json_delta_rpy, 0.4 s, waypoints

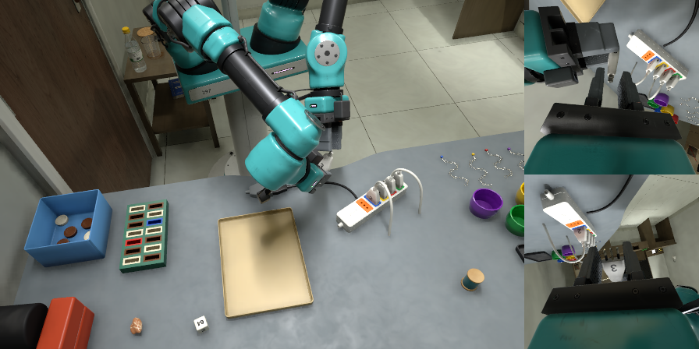R 748 -19 151, -29 61 -74, -95 -30 12, 35. L 725 18 204, 59 -20 -78, -33 82 -46, 24. Camera 1240 -261 799, -63 15 -76, 32 94 -8

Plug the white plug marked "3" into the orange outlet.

{"right": {"position": {"x": 0.1, "y": 0.1, "z": 0.0}, "rotation": {"roll": -0.3, "pitch": -0.2, "yaw": -0.1}, "grip": 0.00}, "left": {"position": {"x": 15.0, "y": -5.2, "z": -20.6}, "rotation": {"roll": -0.5, "pitch": 0.1, "yaw": -0.5}}}
